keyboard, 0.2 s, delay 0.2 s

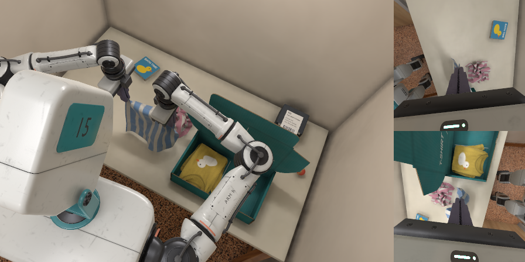R 10 927 526, 7 99 12, -48 14 -87, 3. L -155 927 618, 7 99 12, 48 -14 87, 3. Base. Camera 1179, 9 88 47, 99 -11 0

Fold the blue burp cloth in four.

R> a2 f9 s3 z2 L> a6 f9 s1
